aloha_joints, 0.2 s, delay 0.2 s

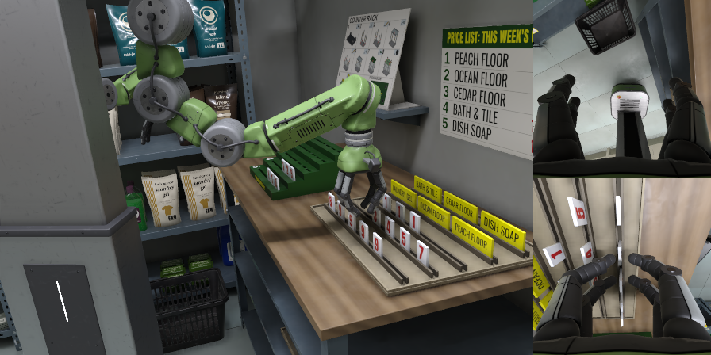R joints 86 -9 46 74 122 146 -79, 110 -598 106, 1 0 -100, -40 91 0, 17, tips 18 -16 147, 18 16 147, -18 16 147, -18 -16 146. L joints -10 34 31 40 48 -132 148, 639 102 167, 0 0 -100, 0 -100 0, 126, tips 18 74 147, 18 -74 147, -18 -74 147, -18 74 147. Torso joints 790. Base. Camera -852 -596 503, 93 20 -31, 18 -98 -9
[-0.168, 0.587, 0.545, 0.694, 0.845, -2.307, 2.584, 1.00, 0.018, 0.074, 0.147, 0.018, -0.074, 0.147, -0.018, -0.074, 0.147, -0.018, 0.074, 0.147, 1.508, -0.159, 0.811, 1.298, 2.129, 2.549, -1.372, 0.13, 0.018, -0.016, 0.147, 0.018, 0.016, 0.147, -0.018, 0.016, 0.147, -0.018, -0.016, 0.146, 0.790, 0.000, 0.000, 0.000]

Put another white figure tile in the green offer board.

[-0.167, 0.590, 0.542, 0.693, 0.843, -2.304, 2.581, 1.00, 0.018, 0.074, 0.147, 0.018, -0.074, 0.147, -0.018, -0.074, 0.147, -0.018, 0.074, 0.147, 1.627, -0.051, 0.743, 1.221, 2.194, 2.458, -1.417, 0.14, 0.018, -0.017, 0.147, 0.018, 0.017, 0.147, -0.018, 0.016, 0.147, -0.018, -0.016, 0.147, 0.790, 0.000, 0.000, 0.000]
